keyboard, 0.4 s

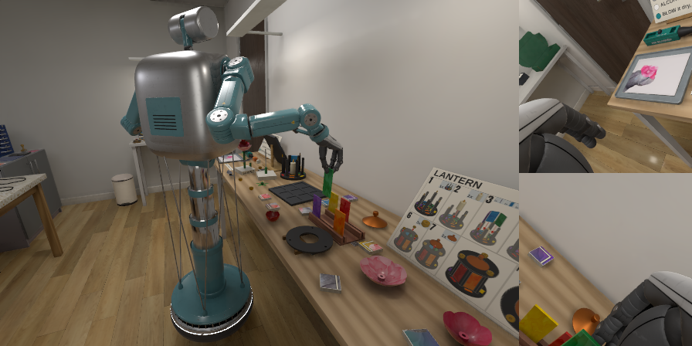R 247 260 824, 0 100 0, 94 0 34, 0, tips 15 37 124, 20 52 125, 4 51 125. L -496 256 1630, 0 100 0, -16 0 -99, 96, tips 15 12 123, 21 -106 124, 4 -106 125. Base. Camera 499, -1 31 95, 100 3 0

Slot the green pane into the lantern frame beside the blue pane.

R> d1 r24 w101 e1
